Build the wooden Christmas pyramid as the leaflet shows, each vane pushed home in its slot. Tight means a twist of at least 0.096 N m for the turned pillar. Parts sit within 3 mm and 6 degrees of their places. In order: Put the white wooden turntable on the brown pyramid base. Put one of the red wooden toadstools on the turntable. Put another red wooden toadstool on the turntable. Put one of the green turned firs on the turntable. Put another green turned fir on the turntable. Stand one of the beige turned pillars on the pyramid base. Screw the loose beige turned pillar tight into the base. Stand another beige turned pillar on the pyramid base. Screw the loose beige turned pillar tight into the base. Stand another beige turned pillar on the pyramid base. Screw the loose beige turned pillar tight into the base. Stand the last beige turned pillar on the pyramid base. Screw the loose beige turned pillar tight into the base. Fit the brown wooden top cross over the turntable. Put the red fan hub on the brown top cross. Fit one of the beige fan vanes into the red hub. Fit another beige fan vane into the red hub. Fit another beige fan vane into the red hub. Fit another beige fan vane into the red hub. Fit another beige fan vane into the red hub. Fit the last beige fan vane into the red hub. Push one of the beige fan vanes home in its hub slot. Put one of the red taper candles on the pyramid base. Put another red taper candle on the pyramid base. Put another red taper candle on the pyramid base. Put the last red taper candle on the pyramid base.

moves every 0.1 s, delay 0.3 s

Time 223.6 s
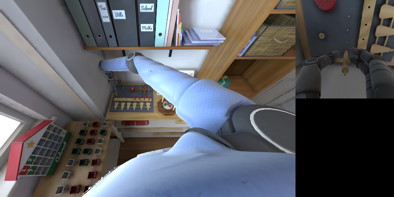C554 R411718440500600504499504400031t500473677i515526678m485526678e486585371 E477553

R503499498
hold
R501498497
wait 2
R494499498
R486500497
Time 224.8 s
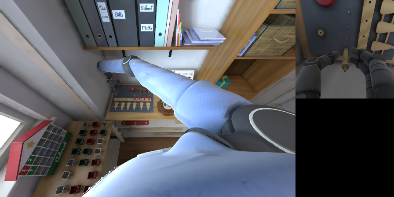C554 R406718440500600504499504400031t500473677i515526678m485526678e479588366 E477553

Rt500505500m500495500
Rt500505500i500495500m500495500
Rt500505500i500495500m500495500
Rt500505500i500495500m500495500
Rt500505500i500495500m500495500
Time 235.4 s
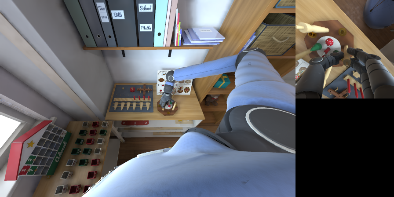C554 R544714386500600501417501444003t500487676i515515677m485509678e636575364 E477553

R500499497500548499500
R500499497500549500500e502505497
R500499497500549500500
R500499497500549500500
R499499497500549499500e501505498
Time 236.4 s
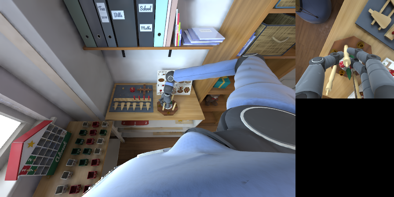C554 R545715384501600499463501593003t500487676i515515677m485509678e637580361 E477553

Rt500499500i500501500m500501500
Rt500497500i500503500m500503500
Rt500496500i500504500m500505500
hold
Rt500498499m500504500
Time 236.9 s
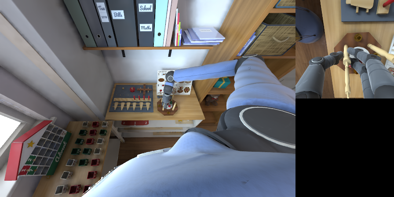C554 R544714384500600499508501600005t500485676i515517678m485509678e638581361 E477553

Rm500502500
R499498499500491500500t500497500i500503500m500506500
R499498500500473501500i500504500
R499498501500458502500t500497501i500503500
R500499501500452502500i500499500e502494500
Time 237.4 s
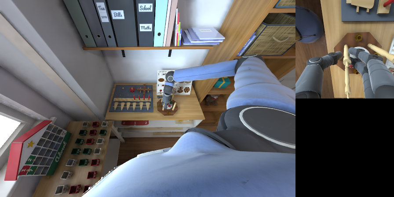C554 R544715383500600499507501600013t500482676i515520678m485515678e637581361 E477553

R501499500500451501500i500497500m500501500
R500498500500451500500t500499500
R500498500500450500500e498495503
R500499500500450500500
R500498500500450500500
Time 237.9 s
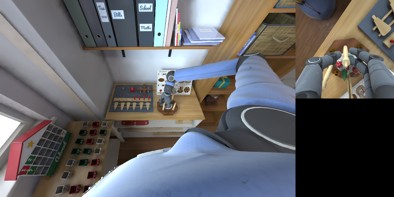C554 R544714384499600499435500576019t500479677i515521678m485520678e638579361 E477553

R500498500500450500500e497495503
R500498500500450500500
R499499500500451500500
R498499500500451500500e495495505
R498498500500450500500
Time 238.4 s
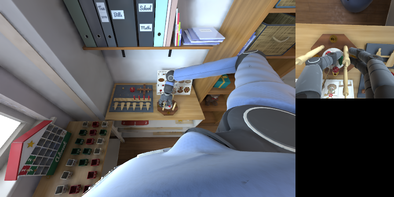C554 R545715385500600499400500494020t500478676i515520678m485520678e636577363 E477553

R499498500500450500500
R499498499500450500500e497495503
R499499499500450500500
R498498499500451500500
R498499499500451500500e496494504
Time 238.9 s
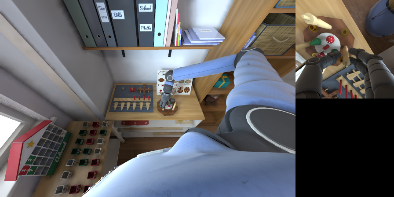C554 R544714386501600499436500423020t500478676i515520678m485520678e634575365 E477553

R498498499500450500500
R498498498500450500500
R499498497500450500500
R499499497500450500500e497494503
R499498498500451500500
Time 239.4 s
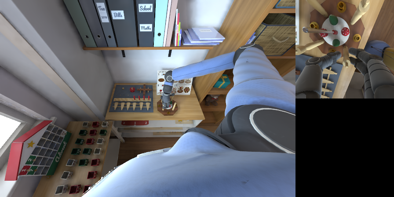C554 R543715386501600500530500405020t500478676i515520678m485520678e632571367 E477553

R498498498500451500500
R499499497500450500500e498494502
R499499498500450500500t500503500i500497500m500497500
R500498498500450500500t500505500i500495500m500496500
R500498498500450500500m500496500
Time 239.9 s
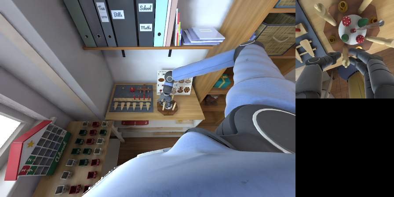C554 R543714385501600501594500465020t500478676i515520678m485520678e631568368 E477553

R500498498500461500500t500505500i500495500m500496500e499495501
R500498498500481500500t500499500i500495500m500496500
Rt500499500i500495500m500496500
Ri500495500m500496500
Ri500495500m500495500
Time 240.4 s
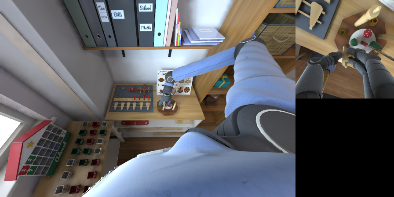C554 R543714385500600502590500543010t500483677i515515678m485515678e630565370 E477553

Ri500501500m500499500
Rt500505499i500498499m500498499
R499499499500511500500t500508497i500495497m500496498
R499499499500530500500
R499499500500544500500i500494498m500495498e502506498
R499499500500549500500t500507498m500495498
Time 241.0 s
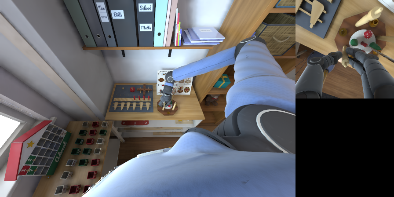C554 R543714384500600501590500543007t500482677i515511678m485512678e630564369 E477553

R499498501500550500500t500508497i500493498m500494498
R500498501501550500500t500509497i500492497m500493497e502507497
R500499500501550500500
R500498500500550500500i500493497
R501498500500550500500e503505497
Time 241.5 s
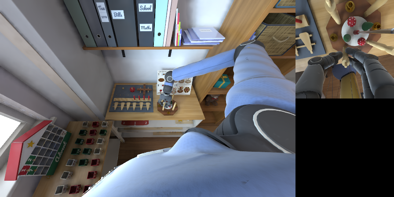C554 R543714385500600501593500464005t500483676i515510678m485511678e631568369 E477553

R501499500500550499500t500509496
R501498500501550499500
R501498500501550500500
R501499499501550500500e505504496
R501499499500550500500
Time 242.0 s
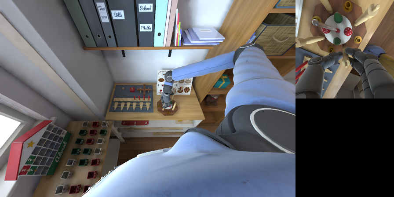C554 R543715386501600500528499404004t500484676i515510678m485511678e632571367 E477553

R501498499500550500500
R501498498500550500500
R501499498500550499500e505505496
R500499498500550499500
R500498497501550499500
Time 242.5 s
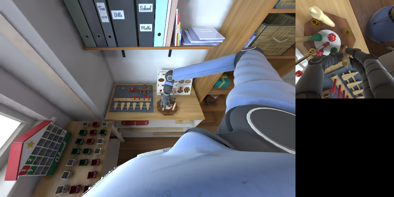C554 R544715385500600499441499419004t500484676i515510678m485512678e634574365 E477553

R500498497501550500500e505504495
R500499497501550500500
R499498497500550500500
R499498497500550500500e503505496
R498499497500550500500
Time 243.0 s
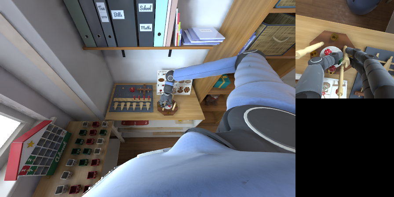C554 R544715385500600499400500497004t500484676i515510678m485511677e636577363 E477553

R498499497500550500500
R498498497500550500500e502504497
R498498498500549500500
R497499498500549500500
R497498498500549499500
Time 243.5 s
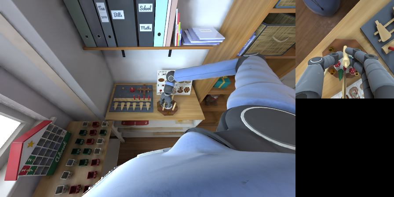C554 R544715384499600499437500578004t500484676i515510678m485511677e638580361 E477553

R498498498500536499500t500507497i500495498m500495498e500504499
R498499498501516500500t500502499i500501499m500501499
Rt500497500i500507500m500506500
R499498498500500500500t500496501i500508501m500507501
R499498499t500495501i500508501m500506501
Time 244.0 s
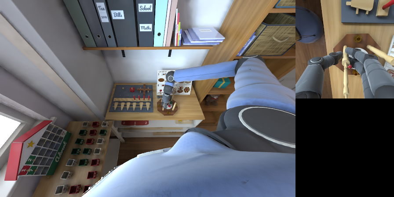C554 R543715384499600500508500600004t500484676i515510678m485512677e638582360 E477553

R499499499500499500500t500497501m500504501
R500499499500485500500t500497500i500504500m500503500
R501498499500466500500i500502500e498496502
R501498500500454499500
R500498500500451500500
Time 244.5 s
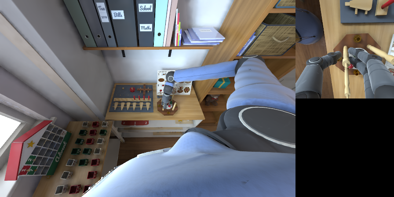C554 R543715384499600500507500600017t500480677i515519678m485519678e638582360 E477553

R500499499499450500500e498495503
R501498500500450500500
R500498500500450500500
R500499499500451500500e498495503
R500498500500451500500
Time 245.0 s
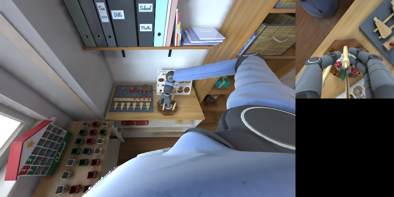C554 R544715384499600499430500571020t500478677i515521678m485521678e637580361 E477553

R500498501500450500500
R500499500500450500500e497495503
R499499500500450500500
R499498501500450500500
R499499499500451500500e497496503
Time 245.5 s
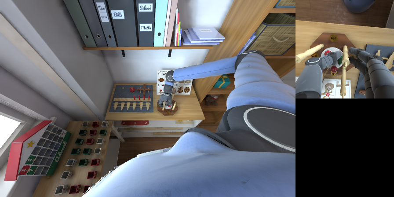C554 R544715385500600499401500489021t500478677i515521678m485521678e636577363 E477553

R499498500500451500500
R498498500500450500500
R498498499500450500500e496494504
R498498499500450500500
R498498499500451500500
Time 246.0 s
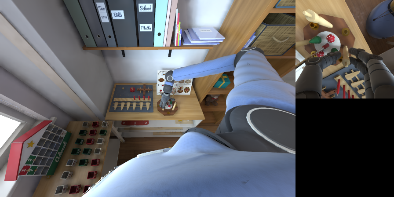C554 R544715386501600499448500415021t500478677i515521678m485521678e634574365 E477553

R498499498500451500500e499495502
R498498498500450500500
R498498498500450500500
R499499497500450500500e499494502
R499498498500450500500
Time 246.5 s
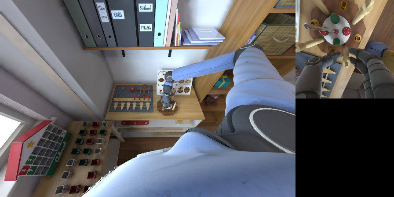C554 R543715386501600500535500406021t500478677i515521678m485521678e632572367 E477553

R499498498500450500500
R499499497500451500500e500492502
R500498497500451500500t500505500i500494500m500495500
R500498498500450500500
R500499498499452500500t500505500m500495500
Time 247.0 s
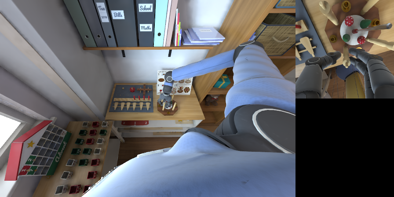C554 R543715385500600501596500471021t500478677i515521678m485521678e630569368 E477553

R499499498499469500500t500505500i500494500m500495500e499495502
R499498499500488500500t500505500i500494500m500495500
Rt500499500i500494500m500498500
Rt500502499i500498499m500498499
Rt500506497i500497498m500495498
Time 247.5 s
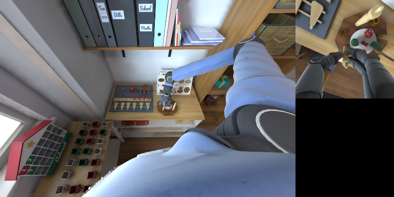C554 R543715385499600500591500542008t500484677i515514679m485515678e629565370 E477553

Rt500509497i500497498
R499498498500502500500m500495498
R499498499500518500500i500496498m500494498
R500498500500537500500
R500498501501548500500e503506497
R500498501501550500500t500508496i500495498m500493497
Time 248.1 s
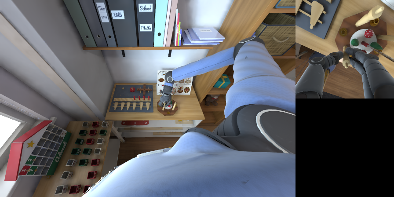C554 R543715384500600500592500539005t500485676i515511678m485514678e629565370 E477553

R500498501501550500500t500509496m500493497
R500498500500550500500t500510496i500495498m500492497
R501498500500550500500e502506497
R501498500500549500500
R501498499500549499500
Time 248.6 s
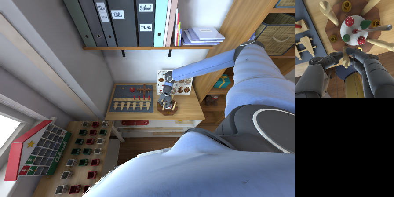C554 R543715386500600501589500455004t500485676i515510678m485514678e631568368 E477553

R501498499500550499500e503507497
R501498499501550500500
R501498499501550500500e504505496
R501498498501550500500
R501498498500550500500
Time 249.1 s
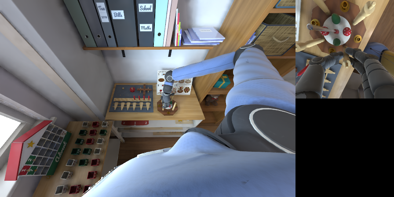C554 R543715386501600500520500402004t500486676i515511678m485514678e632572367 E477553

R500498498500550500500e503504497
R500498498500550500500
R500498497500549499500
R500498497500549499500
R500498497501550500500e505505495
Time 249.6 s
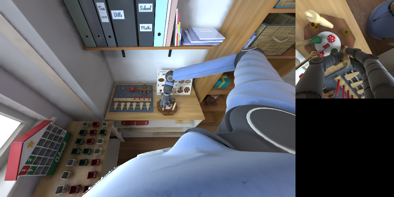C554 R544715386500600500434500425004t500486676i515511678m485514678e634574365 E477553

R499499497501550500500
R499498497500550500500
R498498497500550500500e502505497
R498499497500550500500
R498498497500550500500
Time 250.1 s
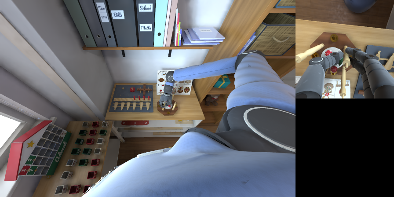C554 R544715385500600499400500505004t500486676i515510677m485514678e636577363 E477553

R498498497500550500500e502504497
R497499498500550500500
R497498498500549500500
R497498498500549499500
R497499498500545499500t500506497i500497499m500494498e500504499
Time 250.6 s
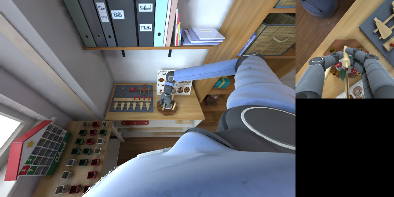C554 R544715384499600499443500582004t500486676i515510677m485514678e637580361 E477553

R498498499501528500500t500502499i500499499m500498499
Rt500499500i500501500m500501500
R499498498500501500500t500498500i500502500m500502500
Rt500497500i500504500m500503500
R499499499500500500500t500496500i500504500m500504500
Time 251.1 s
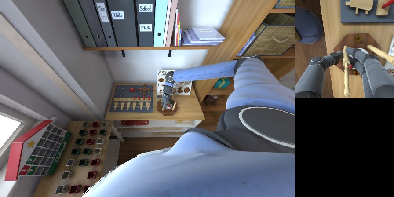C554 R543715384499600500509500600005t500485676i515511677m485514678e637582360 E477553

Ri500504500
hold
R500498499500495500500t500497500i500504500m500503500
R501498499500478500500i500504500m500501500
R501498500500460500500
